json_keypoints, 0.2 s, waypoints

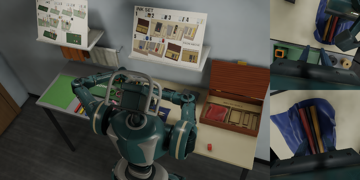R 400 132 25, 0 1 -100, 100 -1 0, 52. L 454 259 92, -1 -21 -98, -100 0 0, 36. Base. Camera -568 -419 1512, 56 36 -75, 39 -91 -15
{"right": {"points": [399.7, 130.8, 144.7, 363.5, 131.8, 24.8, 435.6, 131.4, 24.7]}, "left": {"points": [454.7, 284.4, 209.1, 426.3, 259.2, 91.9, 481.8, 259.0, 91.6]}, "base": [0.0, 0.0, 0.000]}

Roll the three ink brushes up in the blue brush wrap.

{"right": {"points": [400.1, 129.8, 157.6, 363.7, 130.9, 37.7, 435.5, 130.5, 37.5]}, "left": {"points": [454.7, 283.4, 209.0, 426.3, 258.2, 91.9, 481.8, 258.0, 91.6]}, "base": [0.1, 0.0, 0.000]}
